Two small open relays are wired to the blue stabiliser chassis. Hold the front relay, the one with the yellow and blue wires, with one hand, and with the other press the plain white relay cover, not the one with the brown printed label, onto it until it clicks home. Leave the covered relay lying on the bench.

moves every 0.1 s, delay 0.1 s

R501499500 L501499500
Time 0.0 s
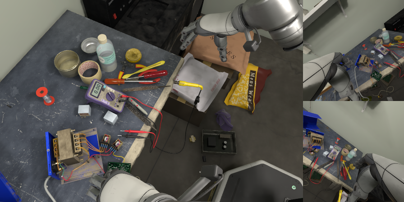C564 R541644365500600500412500547104t509490633i525612635m507613635r489613631e626621412 L492629267500600500588500453104t509510633i525388635m506387635r489387631e519618175

hold
Lr499511501
Lr499545493
Li501500500r500562468
Lr501550444
Lr502521452
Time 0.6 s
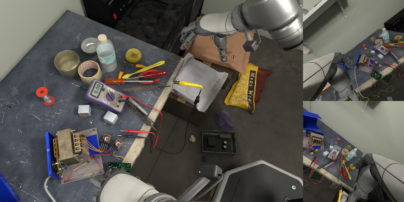C564 R541644365500600500412500547104t509490633i525612635m507613635r489613631e626621412 L492629267500600500588500453104t509510633i525388635m506387635r487446609e519618175

hold
Lr500500493
hold
hold
Rr500489501
Rr499455493
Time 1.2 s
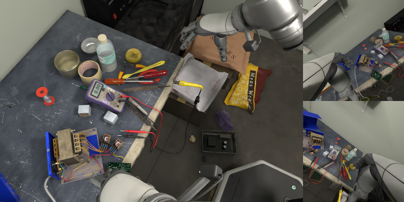C564 R541644365500600500412500547104t509490633i525612635m507613635r489613631e626621412 L492629267500600500588500453104t509510633i526388635m506387635r489457572e519618175

Ri501500500r499438468
Rr500450443
Rr500479452
Rr501497476
Rr501500494
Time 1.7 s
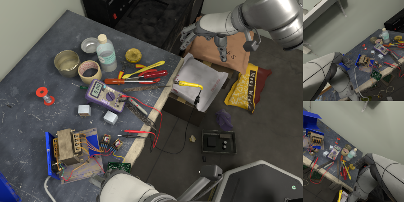C564 R541644365500600500412500547104t509490633i526612635m507613635r488543575e626621412 L492629267500600500588500453104t509510633i526388635m506387635r489457572e519618175

Rt500502501i500499500r501500498 Lt500498501i500501500
R499502500497503502500t501506501i500496501m500496500 L499503506501500501500t501494501i500504501m500504500
R496505499493508505500t501509501i500493500m500493500 L496510515502500501500t501491501i500507501m500507500
R493508500490511507500t502509500i500491500m500490500 L492517524503500501500t502491500i500509500m500510500
R492510500489512508500i500490500m500490500 L490522529504500501500i500510500m500510500
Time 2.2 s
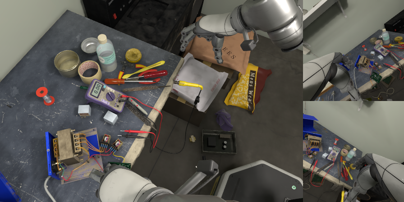C564 R540645365496600494416500554093t510497634i526605636m506607635r489543571e626622412 L491631271500600502588501453093t510503634i526394636m506393635r489457572e518620177

R492510500489512508500i500490500m500490500 L489524531505499502500i500509499m500510500
R493509499489512509500t501503499i500490500m500490500 L489523532505499502500t501497499i500510500m500510500
R493509498489513509500t501507500i500490500m500489500 L488523532505500502500t501493500i500510500m500511500
R493510498489513508500t502509500i500490500m500489500 L489524533505500503500t502491500i500505500m500510500
R492510498489512508500t502510500i500495500m500495500 L488524532505499503500t502490500i500505500m500505500
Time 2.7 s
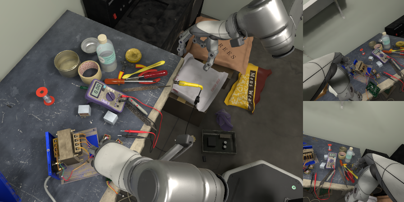C564 R534651364477595477430501571067t511506634i526589636m506590635r489543571e628633412 L484644288498600509588506454067t511494634i526411636m506410635r489457572e514630189

R492510499489512508500t501505500i500500499m500499500 L488524532505499502500t500499500i500501500m500501500
R493511499489513508500t500510500i499494499m500494499r500500499 L488524532505500502500t500489500i500508500m500506499r500500498
R493511498489513509500t500501500i500498500m500498500r500499500 L489524532505500503500t500499500i500502500m500502500r501500500
R493510498489512509500t500502500r500500501 L488524532505500503500t501497500i500501500
R492510497488512508500t500501500 L488523532506499502500r500500501
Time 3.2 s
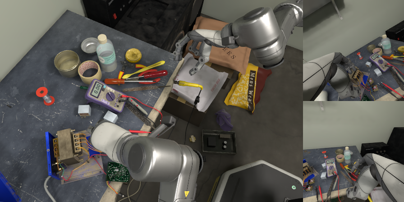C564 R529656363457584466447507585050t513516634i525582635m506583635r489543571e628645410 L478657306494598517588513455052t513484634i526416636m506417635r490457571e512642201

R492511498488513508500e499524492 L488524532506499502500
R492511497489513508500 L488524532505499503500t500499500
R493511497490512508500r500500499 L488524531505500503500
R492512497489512508500 L488523532505500502500
R492513497489513509500 L488524531505499502500e505516525
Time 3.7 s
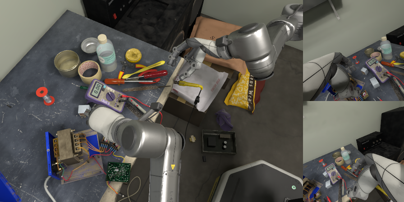C564 R523661362438569462465519592050t513518634i526583635m506584635r489543572e628658406 L471670323492597525588519456052t513483634i526416636m506416635r489457572e513652214

R492514497489513509500 L489525530506499503500e506516524
R492516496489513508500 L490527526505499503500
R492517496489512508500 L491528522504499502500
R493523496490511508500 L494531515503500501500
R494530497492510507500e506539473 L497532508
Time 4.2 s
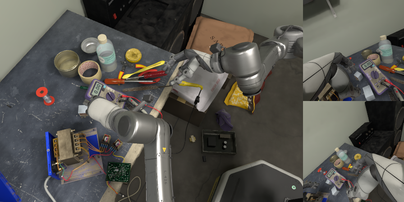C564 R518669361421551466482534592050t513518634i526583635m506584635r489543571e627673398 L466684338489594531588524459051t513483634i526416636m506416635r489457572e517660226

R496532497495506504500e508538474 L499529502502500501500
R499530498498503502500e510526482 L500524500
R501521499 L501515499
L501506499
R501501500
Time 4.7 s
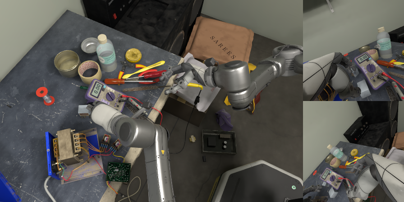C564 R516683360416545469487539591050t513518634i526583635m506584635r489543571e632688388 L465696339489594533588525459051t513483634i526416636m506416635r489457572e520668228

hold
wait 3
R501498499 L501497499
hold
R501498499
hold
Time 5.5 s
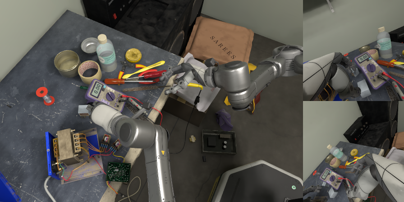C564 R516683360416545469487539591050t513518634i526583635m506584635r489543571e632688388 L465696339488594533588525459051t513483634i526416636m506416635r489457572e520668227

hold
L501508502
L501517505
L501521506
L501519505
L501516502
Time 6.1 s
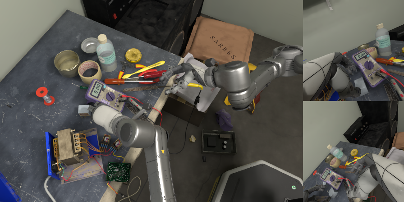C564 R516683360416545469488539591050t513518634i526583635m506584635r489543571e632688388 L465702341489594533588525459051t513483634i526416636m506416635r489457572e522671230

L502514501e503504504
L502512501
L501510501
L501506500
hold
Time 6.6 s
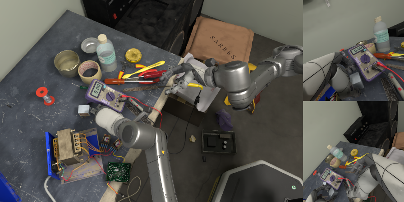C564 R516683360416545469487539591050t513518634i526583635m506584635r489543571e632688388 L465710342488594533588525459051t513483634i526416636m506416635r489457572e524674231

L501499499
R501499499
Lt500498500i500502500m500502500
Lt501495500i500505500m500505500
Li500505500
Lt501496500i500506500m500505500
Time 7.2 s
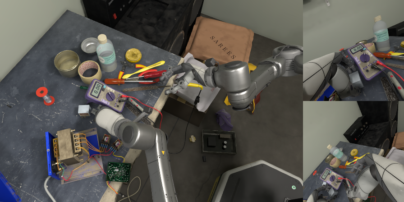C564 R516683360416545469487539591050t513518634i526583635m506584635r489543571e632688388 L465710342488594533588525459045t514480634i526419636m506419635r489457572e524674231

Lt501496500i500506500m500505500
Lt501496500i500506500m500505500
Lt501496500i500506500m501505500
Lt501496500i500506500m501505500
Lt500501500i500506500m500505500
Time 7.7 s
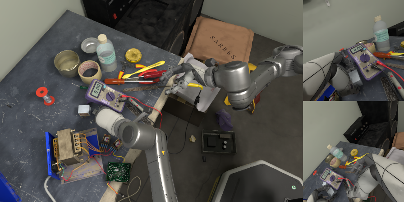C564 R516683360416545469487539591050t513518634i526583635m506584635r489543571e632688388 L465710342488594533588525459032t514476634i526428636m507427635r489457572e524674231

Li500500499m500505500
Lm500506500
Li500498500m500506500
Lm500506500
Lm500506500
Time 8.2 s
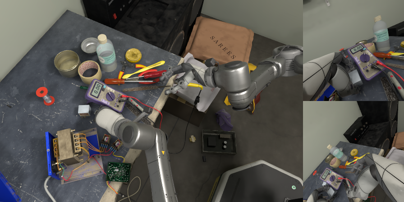C564 R516683360416545469487539591050t513518634i526583635m506584635r489543571e632688388 L465710342488594533588525459029t514477634i526429635m507435636r489457572e524674231

Li500499500m500506500
Lm499507499
Lt500496500i500502500m499502499
Lt501491499i500504499m500502498r500500498
Lt501487498i500506499m500504498r500500497
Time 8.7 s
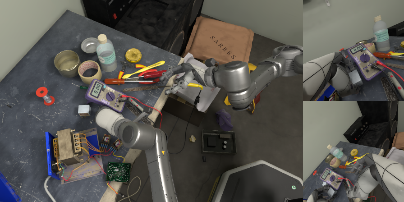C564 R516683360416545469487539591050t513518634i526583635m506584635r489543571e632688388 L465710342488594533588525459025t514476634i525429636m507441636r489457572e524674231

Lt501487497i499506498m500505497r500500497
Lt500492498i499505499m499503498r500500497
Lt500492499r500500497
Lt500492499m499502500r500500497
Lt500492499r500500497
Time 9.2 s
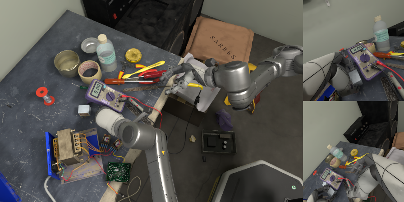C564 R516683360416545469487539591050t513518634i526583635m506584635r489543571e632688388 L465710342488594533588525459023t514475634i525429636m507442634r489456566e524674231

Lt500492498r500499497
L501497499t500492498r500499497
L501488498t500492498
L502477497t500492499r500499498
L506471494504499498500t500492499
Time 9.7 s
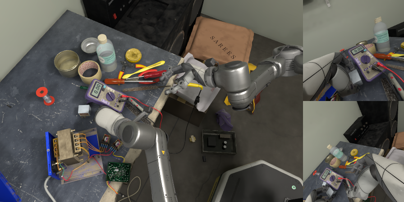C564 R516683360416545469487539591050t513518634i526583635m506584635r489543571e632688388 L465707342488594533588526459024t514475634i525429636m506441635r489455562e524673231

R500499498 L511472493509499496500t500491499r500498499
R497499494 L515481492513498495500t500491498
R494500489e489508487 L517489492516498494500t500490497i500506498m500503498
R491501484e486514478 L518494492517498493500t500489497m500504498e513521480
R489501481e483511478 L518495492518498493500t499488498i500507498e515522482
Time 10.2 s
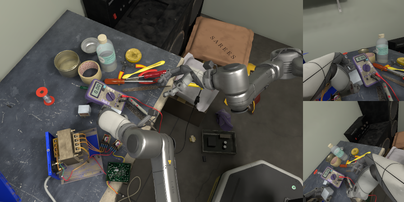C564 R514683357416545469487539591050t513518634i526583635m506584635r489543571e630689386 L472697339494586551591526467023t514475634i525429635m507442635r489453561e525677223

R488500480 L518495493518498494500t499488498
R488501480 L519496493517498494500t499488498
R488501480 L519496493517498493500t499488498
R488501480 L519496494518498493500t499488498
R488500481e483498488 L519496494518498493500t499488497i499507498
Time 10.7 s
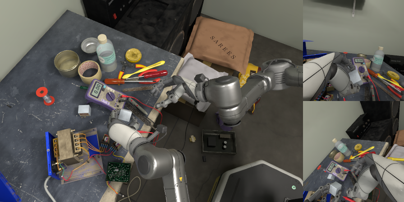C564 R507684347416545469487539591050t513518634i526583635m506584635r489543571e621693376 L481694336501566575595522478023t514475634i526429635m507442635r489453561e535689214

R489500482 L519497494517498494500t499488497m500503499
R492501485 L518497494517499494500t499488497
R494500488e492505485 L516497495515499494500t499488498
R497499494 L511497497510499497500t499489498
L505499499504499499500t499490498i499506498m499502499r500500499
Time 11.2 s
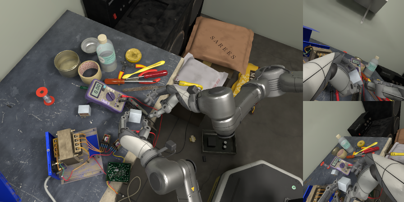C564 R502684339416545469487539591050t513518634i526583635m506584635r489543571e615693370 L490691333505542590598516487023t514475634i526429635m507441635r489453561e550703211

Lt499491498
Lt498492499i499506499
Lt498492499r500500501
L501499500t498492498
Lt498492498
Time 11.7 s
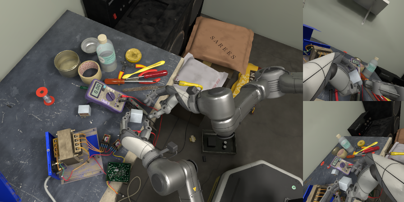C564 R502685339416545469487539591050t513518634i526583635m506584635r489543571e614694368 L490691333505541591598516488024t514475634i525429636m507441635r489453560e553705212

L501499501t498492498
Lt498491498
Lt498491498
Lt498492498
Lt498492498
R499500499498503498500 Lt498492498
R496502497494507494500 Lt498491498
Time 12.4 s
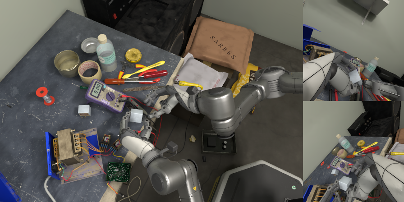C564 R502685339416545469488539591050t513518634i526583635m506584635r489543571e614694368 L490691334505541591598516488024t514475634i525429636m507441635r489453561e553705212

R493503495492510491500 Lt498491498
R492503494491512489500 Lt497492498
R490506494492511490500 Lt497492498
R488507494495508493500 Lt497492498
R487509495497505496500 Lt497491499
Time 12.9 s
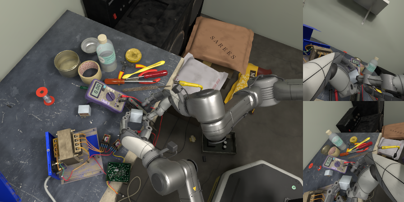C564 R498687338419553476509551585050t513518634i526583635m506584635r489543571e604692358 L490691334505541591598516488024t514475634i525430636m507441635r489453561e553705212

R487509496e490493494 Lt497491499
R490507497 Lt497491498
Lt497491498
Lt497492498
Lt497492498
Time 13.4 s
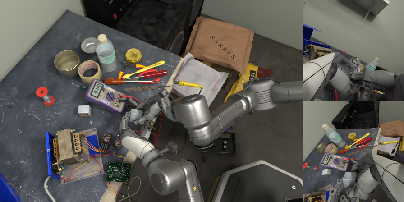C564 R492692336420556479515553584050t513518634i526583635m506584635r489543571e600690354 L490691334505541591598516488024t514475634i525429636m507441635r489453561e553705212

R501499500 Lt497492498
Rt501503500i500497500m500496500 Lt497491498
Rt501505500i500495500m500495500 Lt497491498
Ri500495500m500495500 Lt497492498
Rt501504500i500495500m500495500 Lt497492498
Rt501504500i500495500m500495500 Lt497492498
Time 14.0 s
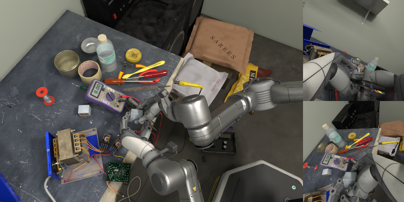C564 R492691336420556478514553584041t514522634i526579635m506579635r489543571e600690354 L490691334505541591598516488024t514475634i525429636m507441635r489453561e553705212

Ri500495500m500495500 Lt497491498
Rt501504500i500495500m500495500 Lt497491499
Rt500499500i500495500m500495500 Lt497492499
Ri499500500m500495500 Lt497492498
Rt501515496i499494498m500494497r500500499 Lt497492498
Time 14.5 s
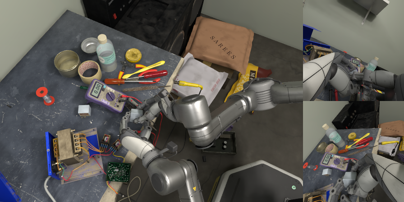C564 R492691336420556478514553584031t514525634i526572636m506572636r489543571e600690355 L490691334505541591598516488024t514475634i525430636m507441635r489453561e553705212

Rt503531491i498487496m500489495r500500497 Lt497492498
Rt505542484i498481494m499483492r500500497 Lt497492498
Rt504539485m499482492r500500497 Lt497492498
Rt504539484i498480493m499481492r500500497 Lt497492498
Rt504539484r500500497 Lt497492499
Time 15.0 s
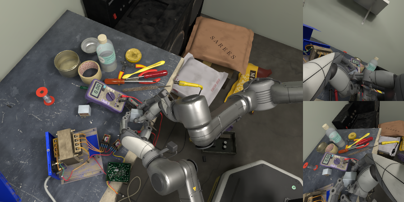C564 R492691336420556478514553584027t515528634i525571635m506571635r489543568e600690354 L490691334505541591598516487024t514475634i525430636m507441635r489453561e553705212

Rt504539484r500501497 Lt497492499
Rt504539484r500501497 Lt497492499
Rt504539484r500501497 Lt497492498
Rt504539484r500501497 Lt497492498
R501499501t504539484 Lt497492498
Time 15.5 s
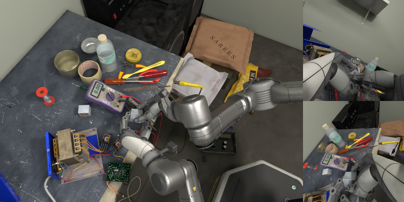C564 R492691336420556478514553584027t515528634i526571635m506571635r489545563e600690355 L490691334505541591598516487024t514475634i525429636m507441635r489453561e553705212

Rt504539484r500501499 Lt497492498
Rt504539484r500501499 Lt497492498
Rt504539484 Lt496491499
Rt504539484 Lt496491499
Rt504539484 Lt497493499i500503499
Rt504539484 Lt499498499i500501500m500501500
Rt504539484 Lt500500499i500499500m500499500
